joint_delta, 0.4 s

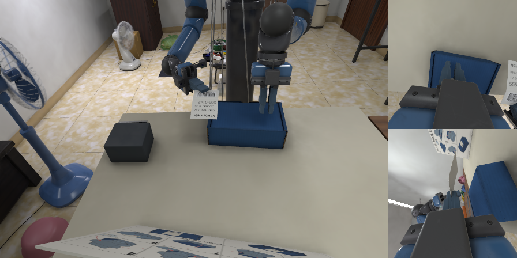R joints 9 -19 97 98 -53 -14, 460 -97 955, 73 69 -1, -1 -1 -100, 0. L joints -18 9 105 -5 -99 20, 517 91 940, 26 1 -97, 5 -100 1, 12. Torso joints 750. Base. Camera 1053 27 1323, -73 -21 -65, -20 98 -8

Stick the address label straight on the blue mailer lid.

R235454504729745293499 L500500500500500500499 B500500500
